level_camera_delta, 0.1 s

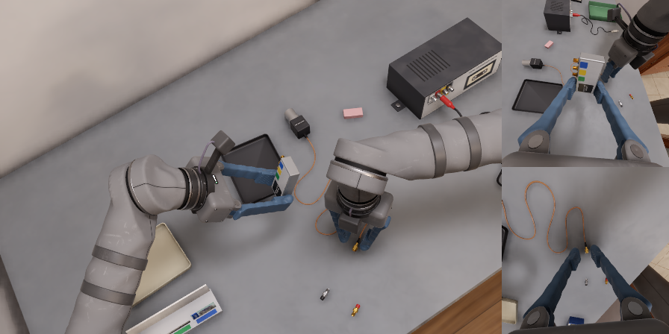R 61 926 397, 0 100 0, 90 0 -44, 22. L -71 813 442, 70 65 29, 38 0 -93, 37. Camera 967, -12 85 51, 99 14 0

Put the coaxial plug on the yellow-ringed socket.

R502510502500501500500 L500500500500500500484
